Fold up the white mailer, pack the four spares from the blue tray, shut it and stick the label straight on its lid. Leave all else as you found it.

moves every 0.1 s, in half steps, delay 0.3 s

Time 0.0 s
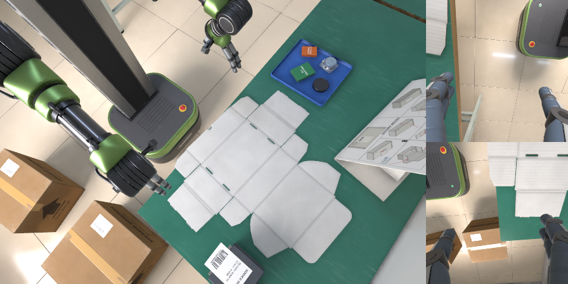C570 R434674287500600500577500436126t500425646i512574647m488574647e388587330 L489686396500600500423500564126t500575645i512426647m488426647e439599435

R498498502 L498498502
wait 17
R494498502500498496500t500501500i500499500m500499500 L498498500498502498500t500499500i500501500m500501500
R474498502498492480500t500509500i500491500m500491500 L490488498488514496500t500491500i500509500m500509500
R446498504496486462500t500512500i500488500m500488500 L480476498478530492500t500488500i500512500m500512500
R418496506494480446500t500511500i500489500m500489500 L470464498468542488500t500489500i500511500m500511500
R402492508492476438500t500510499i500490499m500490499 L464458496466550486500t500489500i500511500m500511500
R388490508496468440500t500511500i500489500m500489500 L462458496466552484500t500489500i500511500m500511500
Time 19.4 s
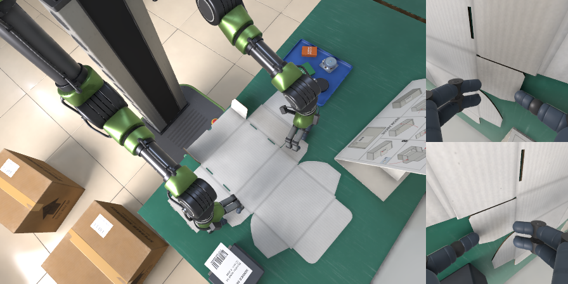C570 R495707259555583506563454562045t500467629i512529631m488529631e415632324 L553707316494583445564546562045t500533629i512471630m488471630e492629399

R510468510t500507499 L488468492t500493500
R510460514t500509499 L484462490t500490498
R516456520t500511498 L478456484t500488497
R522454526t500513497 L474454478t500486496
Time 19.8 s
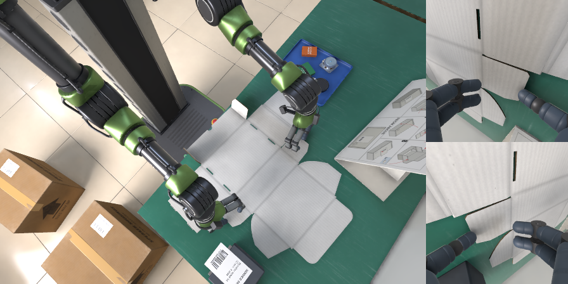C570 R496704259555583506563454562050t500462631i512529631m488529631e415633325 L553704315493584445563546562050t500538632i512471630m488471630e491630399

R530456534t500514497 L466454470t500484496
R536458540t500515496 L458458464496500504500t500483495
R542466546510500490500t500515497 L452466458490500512500t500484496
R544472546518500484500 L452472456484500518500t500490498
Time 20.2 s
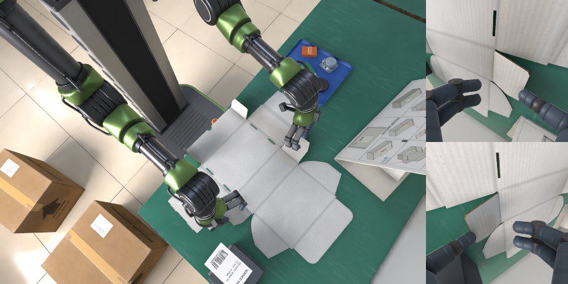C570 R498697261555584505563455563049t500463631i512529631m488529631e414633326 L551697314494584446564545562050t500538631i512471630m488471630e490630400

R544480548522500478500 L452480458480500524500
R544484548524500476500t500499501 L452484458478500524500t500501502
R544492546522500476500t500496502 L454494460478500524500t500504502
R542502544522500478500t500495502 L454504462478500522500t500505502
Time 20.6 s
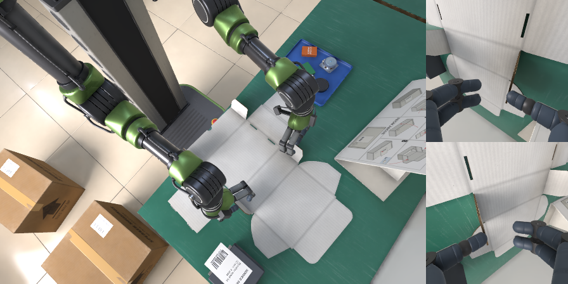C570 R504691268558581510561449560033t500479627i512529631m488529631e415633327 L544691307490580442561552560033t500521626i512471630m488471630e489630399

R538514540520500478500t500495502 L458514464478500522500t500506502
R534524534520500480500t500495501 L464524466480500520500t500506502
R528532530518500480500t500495501 L470530472480500518500t500505501
R522536524516500482500 L476534478482500516500t500504501
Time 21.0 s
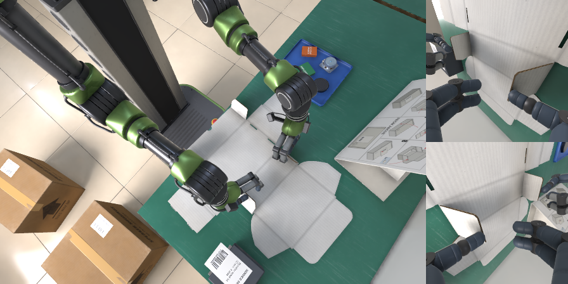C570 R512690275568571519554434553038t500474629i512529631m488529631e415633327 L537690300480571432553566553037t500525628i512471630m488471630e489630399

R514540516512500486500t500497500 L484540488486500514500t500503500
R506542508508500492500t500497500 L490544496
R500540502 L496542502t500502500
R498530500 L500530504
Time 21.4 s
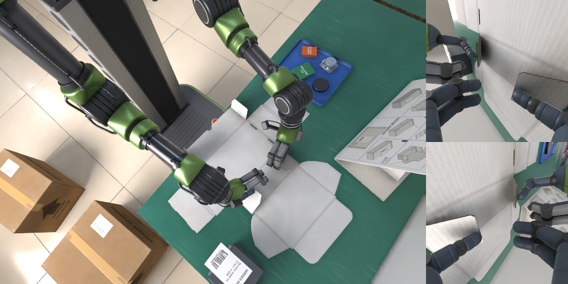C570 R517695280575561526546424545042t500470630i512529631m488529631e416633327 L532695295473560425546576545042t500530630i512471630m488471630e489629398

R496498498498500502500t500499500 L504496506502500498500
R492464496494500506500 L506462508506500494500
R486434490490500510500 L512434514510500488500
R478422484486500514500t500501500 L516422520514500486500
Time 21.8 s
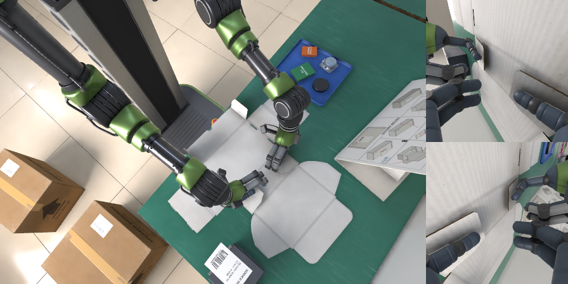C570 R517701281577558528544421543044t500468630i512529631m488529631e417632325 L531701294471558424544579543043t500531629i512471630m488471630e491629396

R472422476482500518500t500501500 L524424526516500482500
R462432470480500520500 L524434530518500482500t500496500i500504500m500504500
R436448466482500520500t500501500 L496458526520502484500t500495500i500505500m500505500
R404464464482500518500 L460484522520504488500t500495500i500505500m500505500
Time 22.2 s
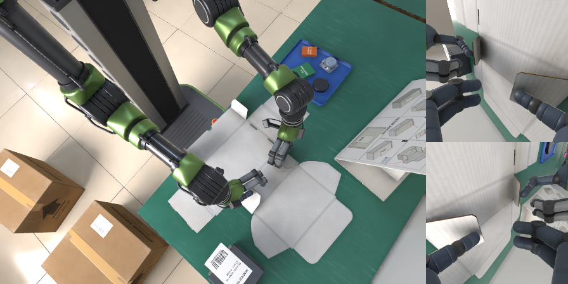C570 R515691278573564524549427548044t500468630i512529631m488529631e416633327 L533691297475564427548573548044t500532630i512471630m488471630e489630398

R380480463486498516500 L432504516520506492500t500495500i500505500m500505500
R368492465488498516500 L420514516520508492500t500495500i500505500m500505500
R368504469492496516500 L422520514520508492500t500495500i500505500m500505500
R368516471494496516500 L424528516520508494500t500495500i500505500m500505500
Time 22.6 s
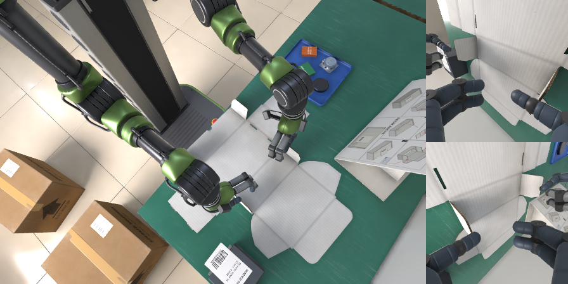C570 R504683272565574517556438555043t500469630i512529631m488529631e413633328 L532685301480574435555563555035t500527630i512475630m488475630e487630400

R370526473494496516500 L432536516518506494500t500495500i500505500m500505500
R370534475496496514500 L436542518516504496500t500495500i500505500m500505500
R376540479496496514500 L440548518516504496500t500495500i500505500m500505500
R382550484496496514500 L442554520516504496500t500495500i500505500m500505500
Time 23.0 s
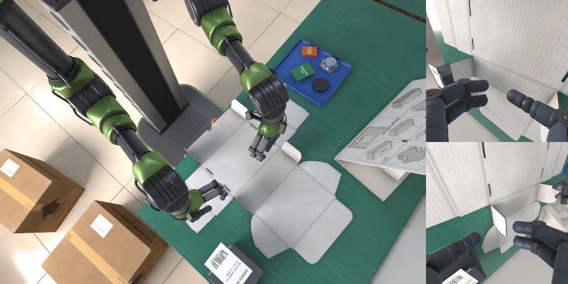C570 R482684267558580514560446559043t500469630i512529631m488529631e404635334 L519689303481581445560554559023t500521630i512481630m488481630e482632401

R398560494 L448552518514504496500t500495500i500505500m500505500
R418564500 L454550518512504496500t500495500i500505500m500505500
R444556506 L468538514508502496500t500495500i500505500m500505500
R466542506 L478526510506502498500t500495500i500505500m500505500
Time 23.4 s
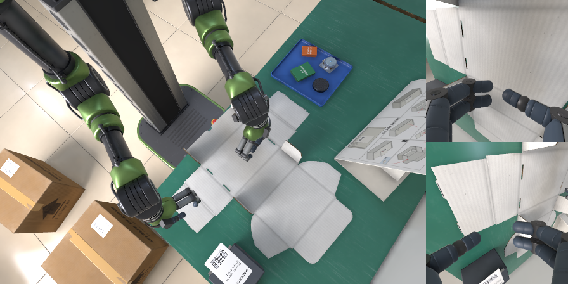C570 R461691263552584514562452562043t500469630i512529631m488529631e399635339 L510697306482587453563547562011t500515630i512487630m488487630e479632402

R482524506 L488512506t500495500i500505500m500505500
Lt500495500i500504500m500504500
L498500502t500495497i500504498m500504498
Lt500489492i500509495m500509495
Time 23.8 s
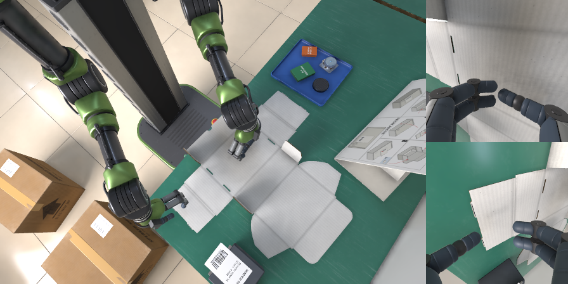C570 R452701263551585514563453562043t500469630i512529631m488529631e397635343 L504704308483589458564543564000t500509630i512492631m488492631e477632402

Lt500483486i500514491m500514491
Lt500487491i500511494m500511494
Lt500494497i500505498m500505498
Lt500500501i500500501m500500501
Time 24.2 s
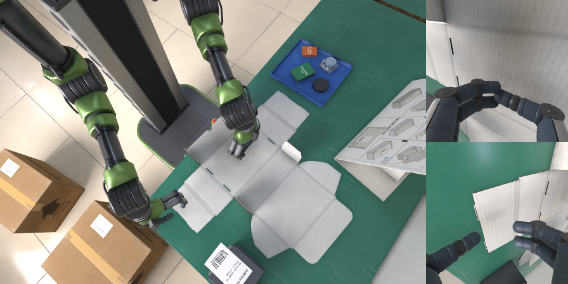C570 R451701263551585514563453562043t500469630i512529631m488529631e397635344 L504704308483589458564542564000t500504627i512497629m488497629e477632402

Lt500503502i500498501m500498501
Lt500503502i500498501m500498501
Lt500502501
Lt500501500
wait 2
Lt500499500
hold
R500500502 L500502502
R502510502 L500518500t500500501
R502520500 L500536500
R502528500 L500542500
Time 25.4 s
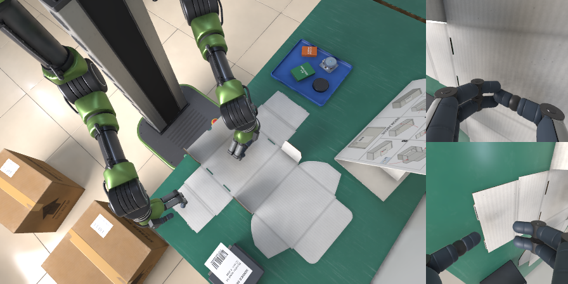C570 R452701263551585513563453562043t500469630i512529631m488529631e397635344 L504704308482589458564542564000t500504628i512496630m488496630e477632402

R502528502 L500538502t500501500
R502524504 L500526502
R502518506 L500520502t500499499i500502500m500502499
R506512508 L500520502t500491493i500509496m500509494
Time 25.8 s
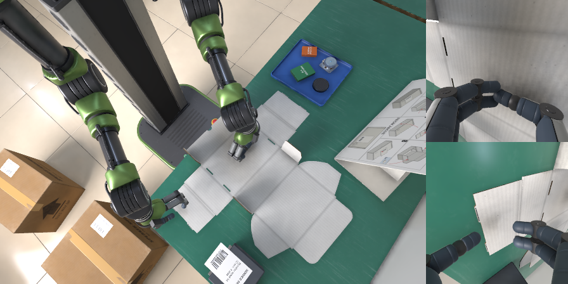C570 R452704263551585514563453562043t500469630i512529631m488529631e397635343 L504709308482589458564542564000t500504629i512496631m488496631e478632400

R512506512 Lt500485488i500515492m500514490
R516506516 Lt500485488i500516493m500515490
R518504518 Lt500487490i500515495m500513492
R516502516
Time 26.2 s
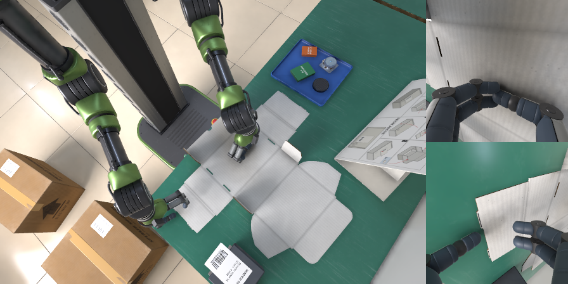C570 R452707263551585513563453562042t500470629i512529631m488529631e397635343 L504711307482589458564543564000t500502626i512495628m488497630e478631399

R512500514t500497502 Lt500489492i500513496
R510494512 Lt500490492m500511493
R508488510 Lt500491493i500512497m500510494
R508480510t500501501 Lt500492494i500511498m500509495
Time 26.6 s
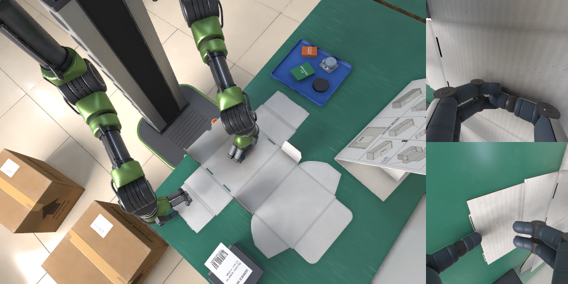C570 R454707265550585513563454562042t500470628i512529631m488529631e397635343 L503711307482589458564543564000t500499624i512497625m488499628e478631399

R508472508t500503500 Lt500495496i500508499m500507496
R512464510t500505499 Lt500498498i500506501m500504498
R514458514t500507499 Lt500501501i500503503m500501500
R520454520t500509498 L502514508t500504502i500501504m500499501
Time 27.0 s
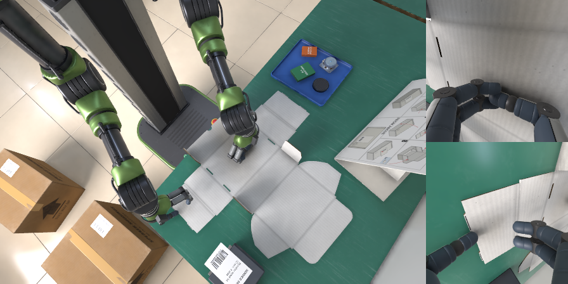C570 R455706266550586513563454562048t500464631i512529631m488529631e396635344 L503711307482589458564542564000t500499624i512496626m488499628e478631399

R526450526t500510498 Lt500505503i500499504m500497502
R530448528t500502499 Lt500505502i500499504m500497502
R534448532502500498500t500499500 Lt500498499i500505502m500503499
R538452538510500490500t500498500 Lt500491494i500511498m500509495
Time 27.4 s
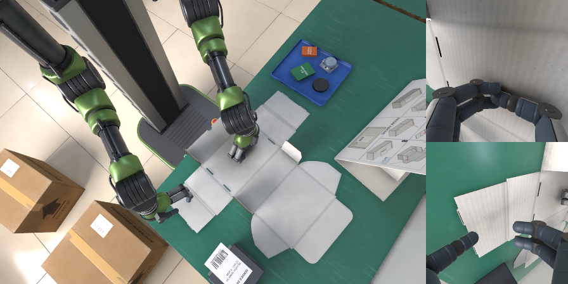C570 R456700268550585513563453562044t500468630i512529631m488529631e396635345 L504711307483589458564542564000t500501625i512496626m488498629e478631399

R542456542522498478500 Lt500487489i500515494m500513491
R546466544530498468500t500499500 Lt500488490i500514495m500512492
R548478544534500464500 Lt500489491
R546490544534500466500 Lt500489492
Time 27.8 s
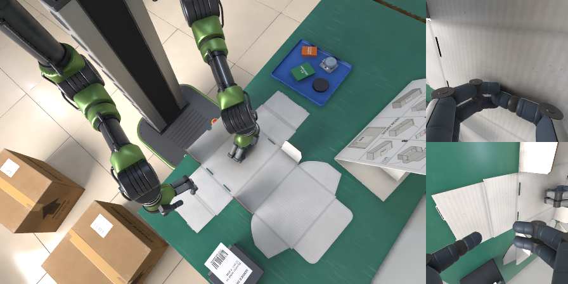C570 R462691273551585514562452562042t500471629i512529631m488529631e394635346 L504711307482589458564543564000t500501624i512495626m488498629e478631399

R540502540532500468500
R532516530528500472500 Li500514496m500512493
R522530516524500476500 Lt500491493i500512497m500510494
R504542500516500484500 Lt500494496i500510499m500507497
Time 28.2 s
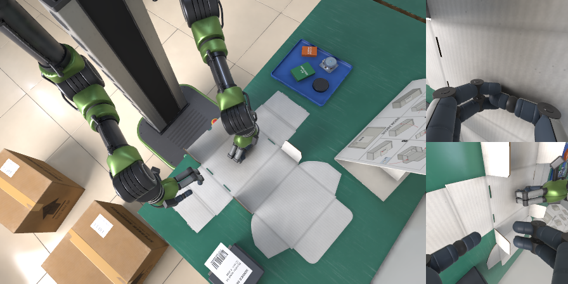C570 R469687280565570528552431551042t500470629i512529631m488529631e395635346 L503711307482589458564543564000t500499623i512496625m488499627e478631399

R488550486 Lt500498498i500506500m500504498
R478552478 Lt500501500i500503502m500501500
R474548476 Lt500505503i500500504m500498502
R476542478496500504500 Lt500506504i500499505m500496503
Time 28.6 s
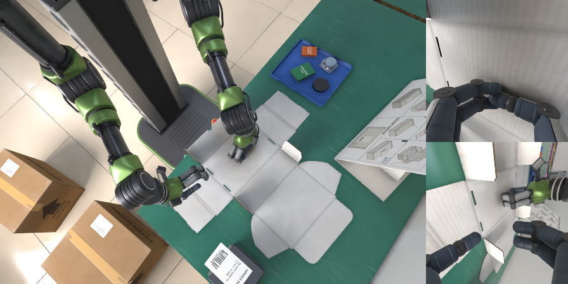C570 R474690284574555537541418540042t500470629i512529631m488529631e396635344 L504711307482589458564543564000t500499624i512496626m488499628e478631399

R480538482490500510500 Lt500505503
R482532484482500518500 Lt500502501i500502503m500499501
R482528484474500526500 Lt500494496i500508499m500505497
R480524494468500532500 Lt500488491i500513496m500511493
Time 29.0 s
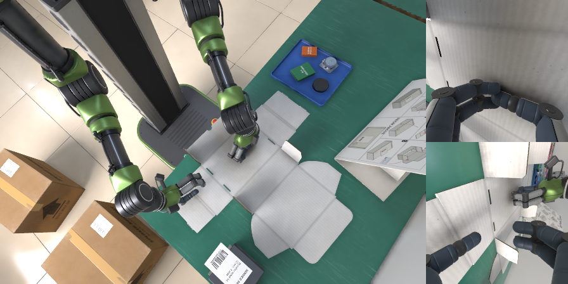C570 R470698280575554538540417539042t500470629i512529631m488529631e398635341 L504711307482589458564542564000t500502625i512495626m488498628e478631399

R480522502466500534500 Lt500487490i500514495m500512492
R488520512466500534500
R500516514468500532500 Lt500489492
R510514518476500526500t500498501 Li500513496
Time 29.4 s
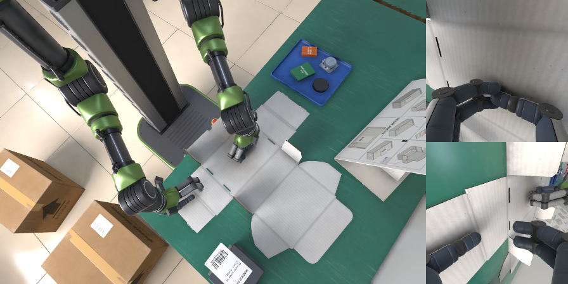C570 R467704277568567531549428549042t500470629i512529631m488529631e397635343 L504711307482589458564543564000t500500624i512496626m488499628e478631399

R516510520484500518500t500497501 Li500514496m500512493
R518508520t500496502 Lt500489492
R518506522 Lt500492494i500511497m500509495
R514506518t500496502 Lt500496498i500507500m500505498
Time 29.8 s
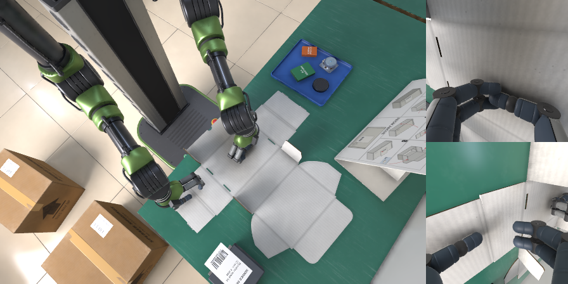C570 R465707278554583517560448561040t500472628i512529631m488529631e394635346 L503711307482589458564543564000t500498623i512496625m488499627e478631399

Rt500496502 Lt500501500i500504502m500502500
Rt500498502 Lt500503502i500501503m500499501
R506510508t500499503 Lt500506503i500499504m500496502
Li500499504m500496502
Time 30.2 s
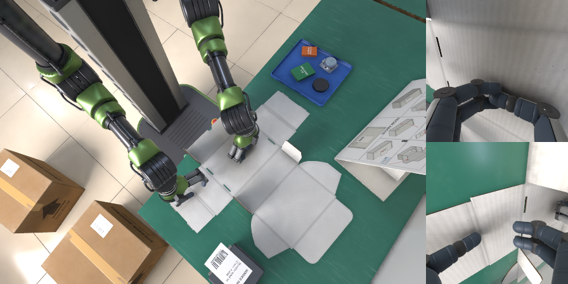C570 R467707281550586513563454563043t500469629i512529631m488529631e393635346 L503711307482589458564542564000t500499624i512497626m488499628e478631399

Lt500505502i500499504
R498504498 Lt500501501i500502503m500499501
R482490478t500500502 Lt500494497i500508500m500506497
R466480456502500498500t500500502 Lt500488491i500513496m500511493
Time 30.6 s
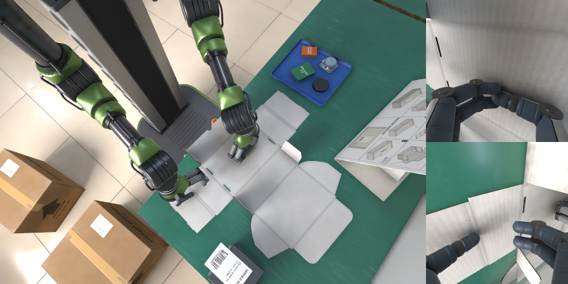C570 R467706281550586513563454563044t500468629i512529631m488529631e393635346 L504711307483589458564542564000t500502625i512495626m488498629e478631399

R448476434 Lt500487490i500514495m500512492
R442484428t500501499
R440496430 Lt500489492
R450504442
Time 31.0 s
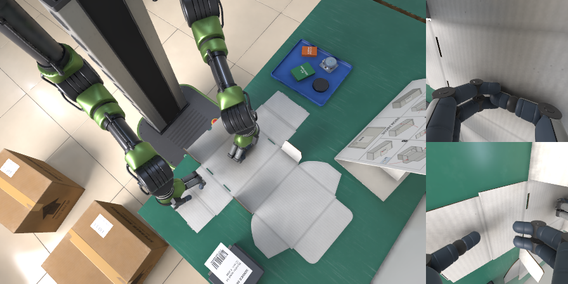C570 R464705277550585514562453563044t500468631i512529631m488529631e394635346 L504711307482589458564543564000t500499624i512496626m488499628e478632399

R462506458 Li500514496m500512493
R476510476 Lt500491493i500512497m500510494
R490514490 Lt500495496i500509499m500507496
R498520500 Lt500498499i500506501m500504499
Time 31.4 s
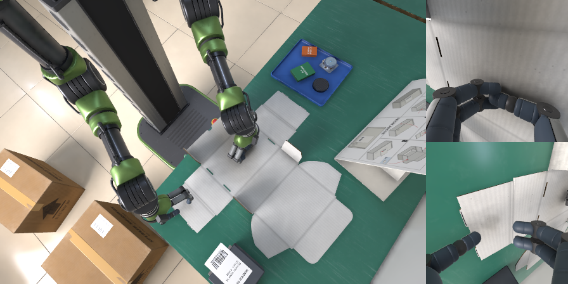C570 R455704265551585514562453562043t500469630i512529631m488529631e397635344 L504711307482589458564543564000t500498623i512496625m488499628e478631399

R502520502 Lt500502500i500503502m500501500
R504516504 Lt500505503i500500504m500498502
Lt500506504i500499505m500496503
Rt500499500 Lt500505503
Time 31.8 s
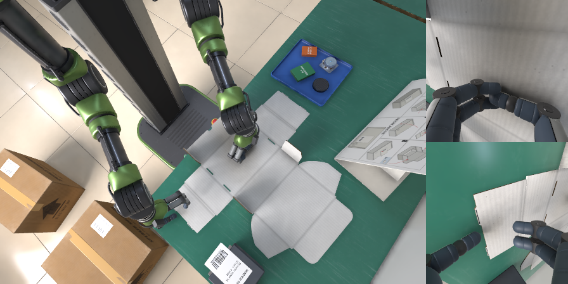C570 R453706263551585514562453563043t500469630i512529631m488529631e398635342 L504711307482589458564543564000t500499624i512496626m488499628e478631399

Li500499504
Rt500498501 Lt500502501i500501503m500499501
Lt500494496i500507499m500505497
Rt500497501 Lt500488491i500513496m500511493
Rt500497502 Lt500487490i500514495m500512492
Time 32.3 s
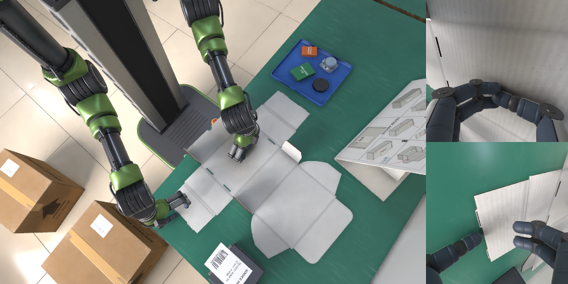C570 R453708263550585513563454563041t500471628i512529631m488529631e398635342 L504711307482589458564543564000t500502625i512495627m488498629e478631399

hold
R504504506t500496502 Lt500489492
R508504510 Li500513496
R510504512t500495502
